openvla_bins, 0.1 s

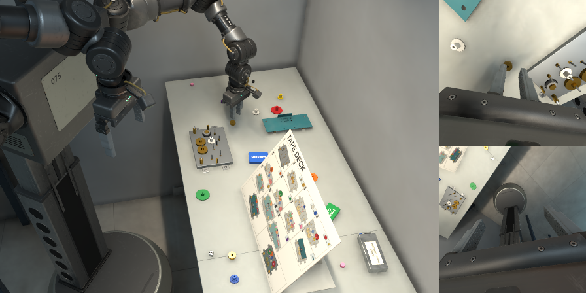R -207 -29 969, -1 70 72, -40 66 -64, 110. L 63 -130 1735, -2 69 72, -69 51 -51, 24. Base. Camera 1231, 1 -70 -72

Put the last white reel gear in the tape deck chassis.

128 128 128 128 128 128 255 141 121 140 128 128 128 56 128 128 128
